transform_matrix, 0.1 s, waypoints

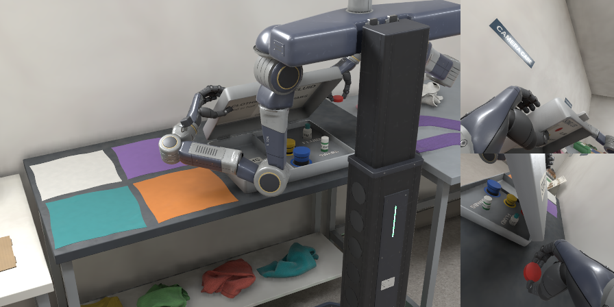R 460 -248 116, 0 0 -100, 21 98 0, 32, tips 15 21 124, 24 69 126, 7 67 125, -10 43 56, -22 42 51. L 332 253 247, -2 -100 0, -76 1 -65, 50, tips 15 -14 124, 21 -79 125, 4 -79 126, -13 -80 121, -27 -82 109. Base. Camera -1224 949 924, 81 -37 -45, -43 -90 -3
right matrix: -0.978 0.208 0.003 0.460 0.208 0.978 0.004 -0.248 -0.002 0.005 -1.000 0.116; gripper: 0.032; thumb: 0.015 0.021 0.124; index: 0.024 0.069 0.126; middle: 0.007 0.067 0.125; ring: -0.010 0.043 0.056; little: -0.022 0.042 0.051
left matrix: -0.648 -0.762 -0.017 0.332 0.009 0.015 -1.000 0.253 0.762 -0.648 -0.003 0.247; gripper: 0.050; thumb: 0.015 -0.014 0.124; index: 0.021 -0.079 0.125; middle: 0.004 -0.079 0.126; ring: -0.013 -0.080 0.121; little: -0.027 -0.082 0.109
base: 0.000 0.000 0.000

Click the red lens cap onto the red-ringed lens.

right matrix: -0.979 0.204 0.001 0.460 0.204 0.979 0.004 -0.247 0.000 0.004 -1.000 0.117; gripper: 0.017; thumb: 0.016 0.035 0.121; index: 0.022 0.060 0.123; middle: 0.006 0.061 0.123; ring: -0.010 0.042 0.056; little: -0.021 0.041 0.051
left matrix: -0.570 -0.822 -0.009 0.353 0.000 0.011 -1.000 0.254 0.822 -0.570 -0.007 0.259; gripper: 0.047; thumb: 0.015 -0.017 0.124; middle: 0.004 -0.078 0.125
